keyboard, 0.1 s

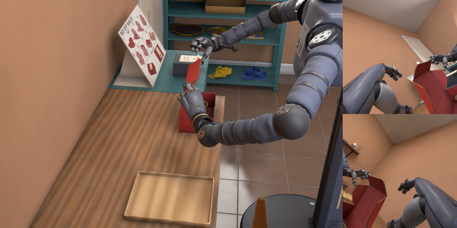R 113 769 1767, -49 42 -76, -23 -91 -35, 76, tips 15 2 124, 24 92 126, 6 93 125, -10 40 66, -21 39 59. L 64 770 1390, -29 43 85, 14 90 -41, 71, tips 15 -3 124, 24 -90 126, 6 -90 126, -10 -40 66, -21 -39 59. Base. Camera 1763, 0 51 86, 100 0 0

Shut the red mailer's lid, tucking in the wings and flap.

R> a2 r1 s12 x1 thumb 0 2 0 L> d2 r2 w11
